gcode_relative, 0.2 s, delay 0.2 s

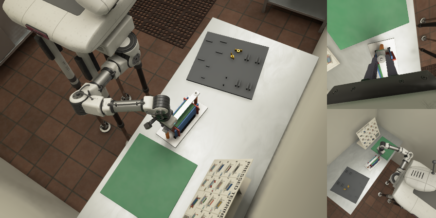R 592 -214 152, 0 -1 -100, -99 12 0, 23. Base. Camera 964 -615 1416, -30 33 -89, 85 53 -9

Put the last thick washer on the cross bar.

G91 G1 X-0.1 Y-0.1 Z-4.0 A0.0 B0.0 C0.0 S16.7
